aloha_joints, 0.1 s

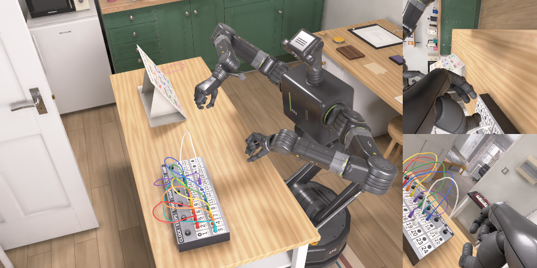R joints 141 51 -103 123 71 -63 66, 507 -123 274, 33 8 -94, 91 25 34, 8, tips 18 30 107, 18 63 108, 6 43 74, -10 40 66, -22 39 60. L joints 119 64 -93 118 129 -51 -86, 446 137 190, 55 -33 -77, 50 86 -1, 25, tips 15 -27 124, 24 -66 125, 6 -67 125, -10 -40 66, -22 -39 59. Torso joints 178. Base. Camera 1050 1079 1213, -31 -71 -63, -89 45 -6
[2.075, 1.117, -1.629, 2.063, 2.254, -0.899, -1.507, 0.26, 0.015, -0.027, 0.124, 0.024, -0.066, 0.125, 0.006, -0.067, 0.125, -0.010, -0.040, 0.066, -0.022, -0.039, 0.059, 2.461, 0.896, -1.800, 2.147, 1.243, -1.094, 1.155, 0.08, 0.018, 0.030, 0.107, 0.018, 0.063, 0.108, 0.006, 0.043, 0.074, -0.010, 0.040, 0.066, -0.022, 0.039, 0.060, 0.178, 0.000, 0.000, 0.000]

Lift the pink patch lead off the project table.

[2.078, 1.115, -1.630, 2.067, 2.251, -0.898, -1.502, 0.25, 0.015, -0.027, 0.124, 0.024, -0.067, 0.125, 0.007, -0.067, 0.125, -0.010, -0.040, 0.066, -0.021, -0.039, 0.060, 2.462, 0.901, -1.800, 2.150, 1.244, -1.093, 1.156, 0.08, 0.018, 0.031, 0.106, 0.018, 0.063, 0.108, 0.006, 0.043, 0.074, -0.010, 0.041, 0.066, -0.021, 0.039, 0.059, 0.178, -0.006, -0.042, -0.077]
